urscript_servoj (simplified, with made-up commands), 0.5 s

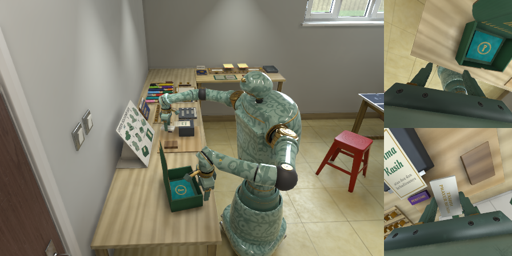R joints 77 66 -63 87 119 -117 -95, 515 -451 95, -1 0 -100, 46 89 -1, 50. L joints 114 60 -98 102 137 -103 74, 500 291 182, 0 -17 -99, -1 -99 17, 72. Torso joints 258. Base. Camera 780 1081 990, -24 -83 -50, -96 28 0
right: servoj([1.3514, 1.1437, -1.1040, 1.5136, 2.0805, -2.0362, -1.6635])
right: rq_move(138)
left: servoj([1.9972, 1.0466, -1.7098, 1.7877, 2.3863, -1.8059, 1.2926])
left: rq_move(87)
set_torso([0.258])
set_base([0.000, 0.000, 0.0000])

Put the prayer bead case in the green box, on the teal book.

right: servoj([1.4817, 1.1032, -1.1489, 1.6127, 2.2227, -2.1874, -1.4272])
right: rq_move(153)
set_base([0.000, 0.000, 0.0004])
